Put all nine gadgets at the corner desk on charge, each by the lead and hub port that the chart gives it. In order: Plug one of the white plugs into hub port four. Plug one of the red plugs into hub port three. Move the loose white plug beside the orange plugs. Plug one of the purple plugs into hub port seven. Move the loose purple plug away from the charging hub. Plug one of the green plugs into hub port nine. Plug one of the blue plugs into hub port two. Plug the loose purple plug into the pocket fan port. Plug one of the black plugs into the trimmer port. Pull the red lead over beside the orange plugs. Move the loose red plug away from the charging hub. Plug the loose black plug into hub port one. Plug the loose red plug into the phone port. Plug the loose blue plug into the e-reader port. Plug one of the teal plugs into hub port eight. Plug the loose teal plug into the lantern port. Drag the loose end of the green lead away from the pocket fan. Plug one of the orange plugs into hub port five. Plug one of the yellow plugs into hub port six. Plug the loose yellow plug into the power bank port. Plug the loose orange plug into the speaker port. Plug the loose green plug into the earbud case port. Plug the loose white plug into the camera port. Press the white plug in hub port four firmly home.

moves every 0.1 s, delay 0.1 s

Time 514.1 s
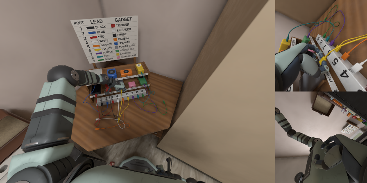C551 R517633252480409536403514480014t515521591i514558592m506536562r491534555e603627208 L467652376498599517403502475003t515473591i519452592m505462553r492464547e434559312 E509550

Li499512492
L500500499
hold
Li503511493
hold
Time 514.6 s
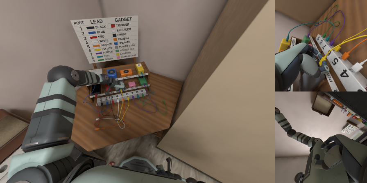C551 R517633252480409536403514480014t515521591i514558592m506536562r491534555e603627208 L467652376498599517403502475004t516473591i515452592m505462553r492464547e434559312 E509550

hold
hold
hold
hold
hold
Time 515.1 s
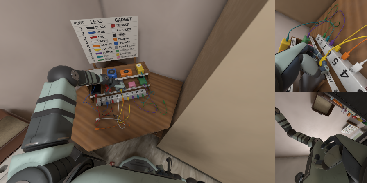C551 R517633252480409536403514480014t515521591i514558592m506536562r491534555e603627208 L467652376498599517403502475004t516473591i515452592m505462553r492464547e434559312 E509550

hold
hold
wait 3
L500499499498504501500
L500498499496506503500
L500499499496505503500
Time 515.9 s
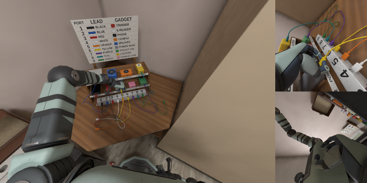C551 R517633252480409536403514480014t515521591i514558592m506536562r491534555e603627208 L467651376498599516403502477004t516473591i515452592m505462553r492464547e434560313 E509550

L500499499
hold
hold
hold
hold
hold
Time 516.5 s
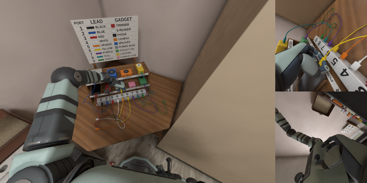C551 R517633252480409536403514480014t515521591i514558592m506536562r491534555e603627208 L467651376496599513402498481004t516473591i515452592m505462553r492464547e435561313 E509550

hold
hold
hold
hold
hold
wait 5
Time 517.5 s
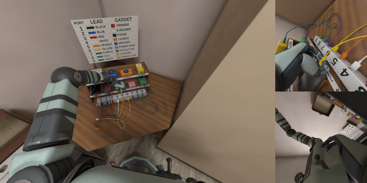C551 R517633252480409536403514480014t515521591i514558592m506536562r491534555e603627208 L467651376496599513402498481004t516473591i515452592m505462553r492464547e435561313 E509550

hold
hold
hold
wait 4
L500499498502500500500
L499499498503500500500
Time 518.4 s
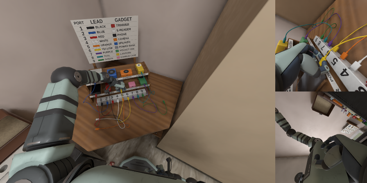C551 R517633252480409536403514480014t515521591i514558592m506536562r491534555e603627208 L467651376496599513402498481004t516473591i515452592m505462553r492464547e435561313 E509550

L499499499
L500499500502500500500
L500499500
L500499500
L500500501
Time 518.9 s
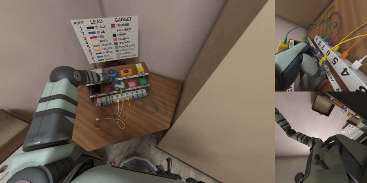C551 R517633252480409536403514480014t515521591i514558592m506536562r491534555e603627208 L467651376496599516402499481004t516473591i515452592m505462553r492464547e435560313 E509550

hold
Lt499488494
L500499501
hold
hold
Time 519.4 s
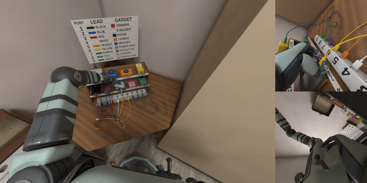C551 R517633252480409536403514480014t515521591i514558592m506536562r491534555e603627208 L467652377496599516402499481004t515473591i515452592m505462553r492464547e435561313 E509550

Lt500487493i503512492
Lt500488494i502511493
Lt501487493i503512492
Lt500488494i502511493
Lt500487493i501512492
Lt500488494i502511493
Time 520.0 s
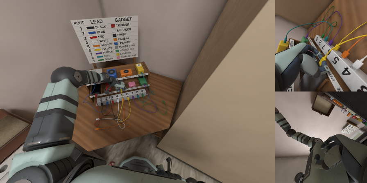C551 R517633252480409536403514480014t515521591i514558592m506536562r491534555e603627208 L467652377496599516402499481004t515473591i516452592m505462553r492464547e435561313 E509550

Lt501487493i501512492
Li501513491
Li502512492
Lt501488494i503511493
hold
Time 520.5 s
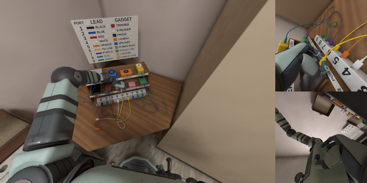C551 R517633252480409536403514480014t515521591i514558592m506536562r491534555e603627208 L467651377496599516402499481004t515473591i516452592m505462553r492464547e435561313 E509550

hold
hold
hold
hold
hold
L499500500
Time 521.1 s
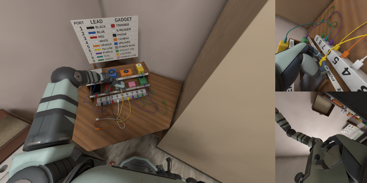C551 R517633252480409536403514480014t515521591i514558592m506536562r491534555e603627208 L467652377496599516402499481004t515474591i515452592m505462553r492464547e435561313 E509550

hold
L499500501
L499500502501500501500t500486493i503513492
L498500503502500501500t500483491i503515490
L498499503502500501500t501481489i504517488
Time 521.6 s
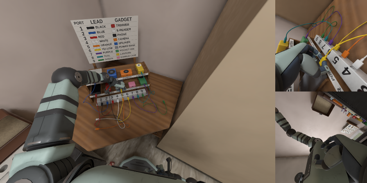C551 R517633252480409536403514480014t515521591i514558592m506536562r491534555e603627208 L467652378495599517402499481004t516474591i515452592m505462553r492464547e435562314 E509550

L498500503502500500500t501479487i504518486
L498500503502500500500t501477485i504520484
L497500503502499501500t502476484i505521483
L498500503502499501500
L498500503
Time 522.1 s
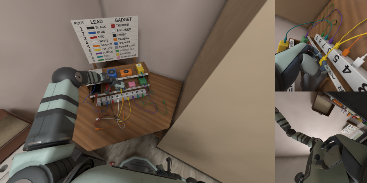C551 R517633252480409536403514480014t515521591i514558592m506536562r491534555e603627208 L467652379494598520402498481004t516473591i516452592m505462553r492464547e435561314 E509550

L498500502501500500500
hold
hold
hold
hold
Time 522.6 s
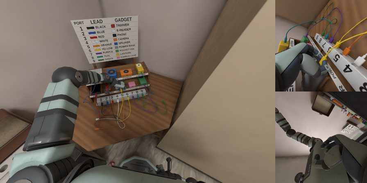C551 R517633252480409536403514480014t515521591i514558592m506536562r491534555e603627208 L466652379494598521402498481004t517473591i515452592m505462553r492464547e436561314 E509550

hold
hold
hold
L498500501499500500500
L498499502498500499500t500475482i505522481
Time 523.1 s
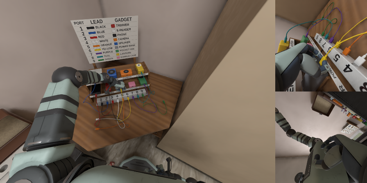C551 R517633252480409536403514480014t515521591i514558592m506536562r491534555e603627208 L466652379494598521402498481003t517473591i515452592m505462553r492464547e436561314 E509550

L497499503
hold
L497500504
hold
L497500504
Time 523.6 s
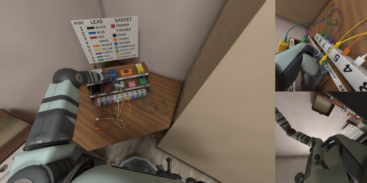C550 R517633252480409536403514480014t515521591i514558592m506536562r491534555e603627209 L466652380495598519402499481003t517473591i516452592m505462553r492464547e435563314 E509550

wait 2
L497500505500497500500
L497500506499496500500
L497499506499500500500
L496499506499503499500
L496500507500500500500
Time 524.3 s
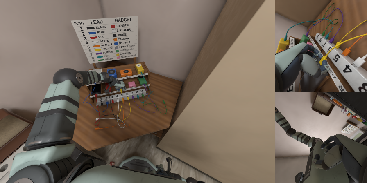C550 R517633252480409536403514480014t515521591i514558592m506536562r491534555e602627209 L466652380495598517402498479003t517473591i516452592m505462553r492464547e435563315 E509550

L497500507501496501500
L496500507502497500500
L496500507501501500500
hold
Lt501475482i505522482
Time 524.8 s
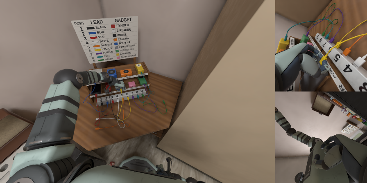C550 R517633252480409536403514480014t515521591i514558592m506536562r491534555e602627209 L466652381495598517402498480003t517473591i516452592m505462553r492464547e435564315 E509550

hold
hold
L496500504
L497500502t500480487i504518487
L497500502t500493496i501507496
Lt500501500i501500500
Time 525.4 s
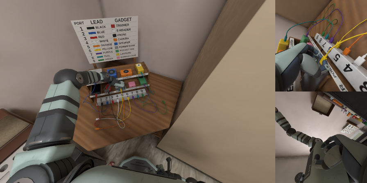C550 R517633252480409536403514480014t515521591i514558592m506536562r491534555e602627209 L466652380495598517402498481003t518473591i516452592m505462553r492464547e435564314 E509550

Li500499500
Lt499501500i500499500
Lt499501500i499499500
L499499498t500503500i500497500
Lt499504500i500494500m500501503r500501502
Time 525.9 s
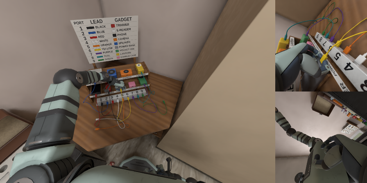C551 R517633252480409536403514480014t515521591i514558592m506536562r491534555e603627208 L466652380495598517402498480006t518474591i515450592m505462553r492464547e435563313 E509550

Lt498502499i500494499m500501506r500501504
Lt497500500i499497500m500502506r500501504
Lt497500500i499498500m500501506r500501505
L501494497500500499500t498501500m500500504r500501504
L502486493r500501504
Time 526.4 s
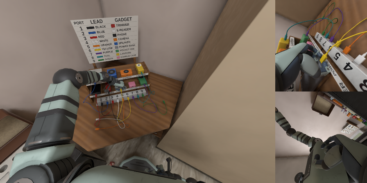C551 R517633252480409536403514480014t515521591i514558592m506536562r491534555e603627208 L465652380494598517402498480010t516477591i515444592m505464559r492465551e435563313 E509550

L503475488m500499502
L504470482500499499500t500501500i500499500
L500474472501493499500m500500501
L493483463502486500500
L488488453503480501500
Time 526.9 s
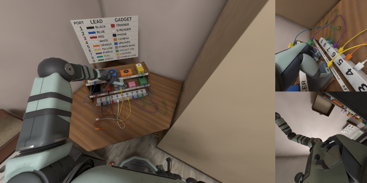C551 R517633251480409536403514480014t515521591i514558592m506536562r491534555e603627208 L466641373495598518403500476013t515478591i514443592m505463562r492466555e434548309 E509550

L484491448503478501500e490460473
L480497449502477501500e488470476
L476505453502476501500e489482483
L473511458502476502500e491491490
L471514461502476503500e491497495
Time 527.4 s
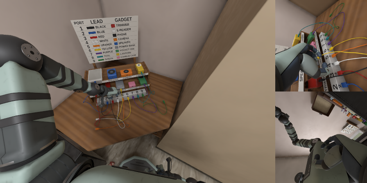C551 R517633252480409536403514480014t515521591i514558592m506536562r491534555e603627208 L457638349486597520420501440013t515478591i514443592m505463563r492466555e429529297 E509550

L470515462502476503500
L470516462501476503500
L471519462501476503500
L473521464501476504500
L476523469501478504500
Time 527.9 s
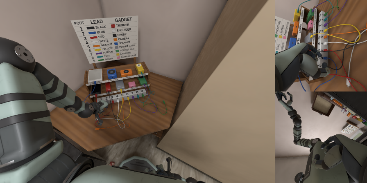C551 R517633252480409536403514480014t515521591i514558592m506536562r491534555e603627208 L441647329474596514453500412013t515478591i514443592m505463563r492466555e425531297 E509550

L481523474501480504500e525527524
L484522478501483503500e531530524
L486518482501485503500e542532524
L487516484500487502500
L489514486500488502500
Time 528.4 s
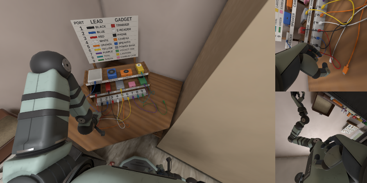C551 R517633252480409536403514480014t515521591i514558592m506536562r491534555e603627208 L431659315466594505486500401013t515478591i514443592m505463563r492466555e439546309 E509550

L489515486501488503500e555550513
L489517486501486503500e544554506
L490515488501487502500
L493508493
hold
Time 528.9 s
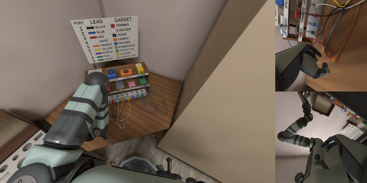C551 R517633252480409536403514480014t515521591i514558592m506536562r491534555e602627208 L426667307463593497507500400013t515478591i514443592m505463563r492466555e461569314 E509550

hold
hold
L505510501500501500500
L509521502500503500500
L506523501
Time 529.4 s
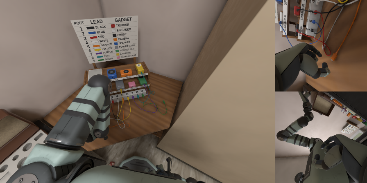C551 R517633252480409536403514480014t515521591i514558592m506536562r491534555e603627208 L426669307463593497509500400013t515478591i514443592m505463563r492466555e462572314 E509550

L501519500
L499513500
L499509499t500498500i500502500
Lt500495500i500505500
L500501499
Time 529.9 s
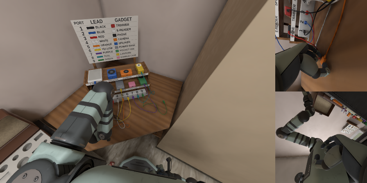C551 R517633252480409536403514480014t515521591i514558592m506536562r491534555e603627208 L428679308463593498506500400012t515478591i514443592m505463563r492466555e463580314 E509550

Li501505500
Li501505500
Lt500499500i501505500
Lt500498500i501505500
Lt500501499i500502499
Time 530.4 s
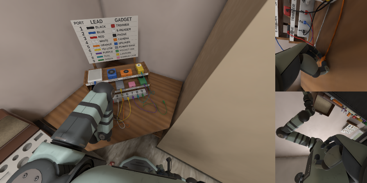C551 R517633252480409536403514480014t515521591i514558592m506536562r491534555e603627208 L428679308463593498506500400004t515473591i515450592m505463562r492466555e463581314 E509550

Lt500499498i500503497m500500498r500500499
Lt500498498i500503497m500500497r500500497
Lt501495498i501504498
Lm500500497
Lm500500497r500500498
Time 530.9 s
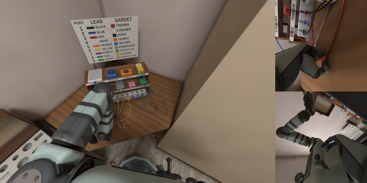C551 R517633252480409536403514480014t515521591i514558592m506536562r491534555e603627208 L428679308463593498506500400004t515474590i515452591m505463560r492466553e463581314 E509550

Lr500500498
Lm500500497r500500498
hold
Lt500497499m500500498r500499498
L499497499t500493497i501508496
L499491499t501487494i502512493m500499499
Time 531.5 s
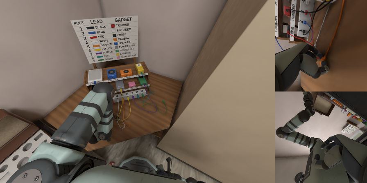C551 R517633252480409536403514480014t515521591i514558592m506536562r491534555e603627208 L428679308463593498506500400003t515473590i516452591m505463555r492466549e463581314 E509550

L500486499t502485492i503515491m500499499r500499499
L500482499t502484492m500499498
L503478503501504500500r499499499
L507474511500511500500
L510475514499515499500i503515490e481448497
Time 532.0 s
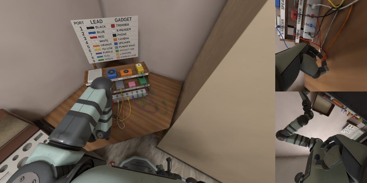C551 R517633252480409536403514480014t515521591i514558592m506536562r491534555e603627208 L429670309462593500502500400004t515473590i515452592m505462553r491464548e464574314 E509550

L510481511500514499500e479454497
L510487507500512498500e475461495
L510490506499512498500e467466492
L510491505499512498500e459471492
L510493504499511497500e453482492
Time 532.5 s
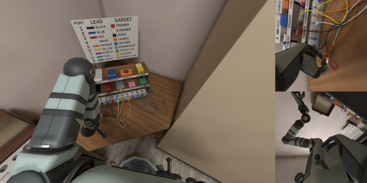C551 R517633252480409536403514480014t515521591i514558592m506536562r491534555e603627208 L433661315464593508479500402004t515473590i516452592m505462553r491464548e452551312 E509550

L509494503499510496500e452492492
L507495503499511496500e456498492
L507495503499511496500e464500492
L509495503499513494500e467499491
L512493503497518492500
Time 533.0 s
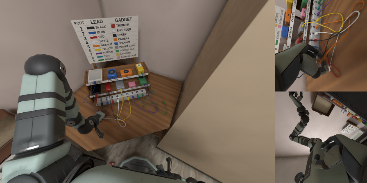C551 R517633252480409536403514480014t515521591i514558592m506536562r491534555e603627208 L437659317472595512461499408004t515473590i516452592m505462553r491464548e431546308 E509550

L515491501496521491500
L517491499494522489500
L518492496492522489500
L518493494491521490500
L521492492490521491500
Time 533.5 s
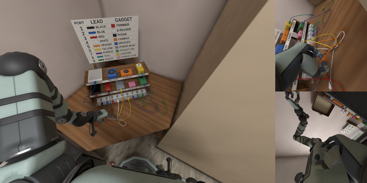C551 R517633252480409536403514480014t515521591i514558592m506536562r491534555e603627208 L446655317492599508430500429004t515473590i516452592m505462553r491464548e421541302 E509550

L524491490490521492500
L529489487491523494500
L533487485492524496500
L537483486494523497500
L538478489497520498500
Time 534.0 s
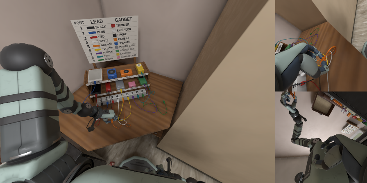C551 R517633252480409536403514480014t515521591i514558592m506536562r491534555e603627208 L461649311503600492407500463004t515473590i516452592m505462553r491464548e430536302 E509550

L537470497501515500500
L535461508507509502500
L527457519513503503500
L513458531516498503500
L502466532514496502500
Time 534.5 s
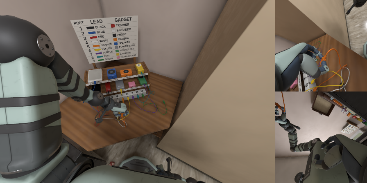C551 R517633252480409536403514480014t515521591i514558592m506536562r491534555e602627208 L478631316499600503402500481004t515473590i516452592m505462553r491464548e446521293 E509550

L498482519508497501500
hold
L499500500
hold
hold
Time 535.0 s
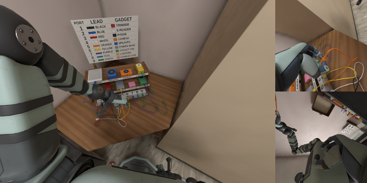C551 R517633252480409536403514480014t515521591i514558592m506536562r491534555e603627208 L478624323497599512403500477004t515473590i516452592m505462553r491464548e448515286 E509550

hold
L499500498
hold
hold
hold
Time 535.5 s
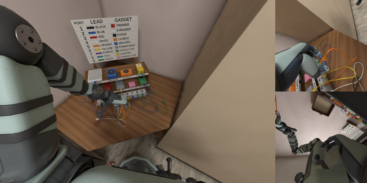C551 R517633252480409536403514480014t515521591i514558592m506536562r491534555e603627208 L478624323497599512403500477004t515473590i516452592m505462553r491464548e448515286 E509550

hold
L494488519508498502500
L488477540514496503500
L483478552514496503500e501499499
L479487554511498503500
L478495556509500503500
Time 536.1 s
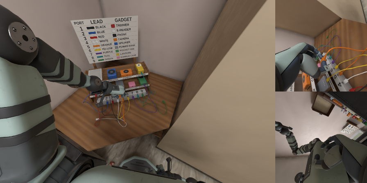C550 R517633252480409536403514480014t515521591i514558592m506536562r491534555e603627209 L473617340493596528404501473004t515473590i516452592m505462553r491464548e448514285 E509550

L477500557507500502500
L479504557504500501500
L481506556
L485506548
L489505537
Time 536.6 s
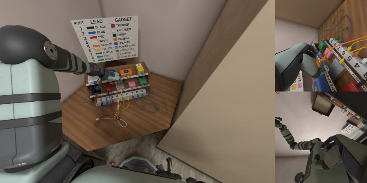C551 R517633252480409536403514480014t515521591i514558592m506536562r491534555e603627208 L462618370490593535404500474004t515473590i516452592m505462553r491464548e442526297 E509550

L494503520
hold
hold
hold
L500499499501500500500
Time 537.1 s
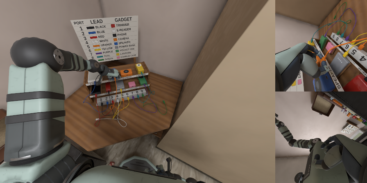C551 R517633252480409536403514480014t515521591i514558592m506536562r491534555e603627208 L460619378491593536404500473004t515473590i516452592m505462553r491464548e439533302 E509550

hold
L500499499
hold
L500499499
L496504504499500499500
L489511511497500497500
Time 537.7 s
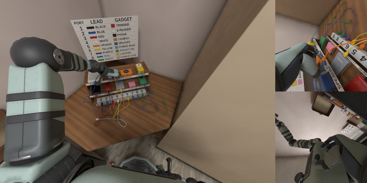C551 R517633252480409536403514480014t515521591i514558592m506536562r491534555e603627208 L460619378491593536404501473004t515473590i516452592m505462553r491464548e440533302 E509550

L484516515495500496500
L483517516495500495500
L487512513
L493504508
L499499503
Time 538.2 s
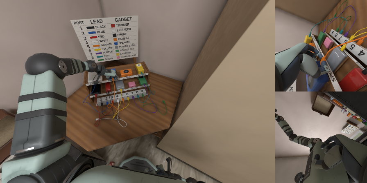C551 R517633252479409536403514480014t515521591i514558592m506536562r491534555e603627208 L454627385496595530404505473004t515473590i516452592m505462553r491464548e432546307 E509550

hold
L500499500500500500500
hold
hold
L500499498
